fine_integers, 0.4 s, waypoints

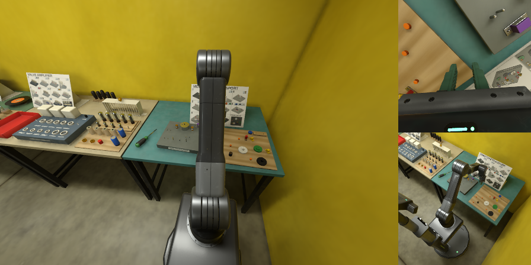R 630 -3 937, 0 0 -100, 61 79 0, 28. Base. Head 8 43. Camera -86 12 1527, 72 10 -69, 14 -99 0
63029,-299,93730,-10181,-29720,-13,2796,0,0,0,1409,7590

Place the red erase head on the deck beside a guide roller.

61889,-9457,92881,-16380,-26814,14,2796,12,-13,-4,1401,7587
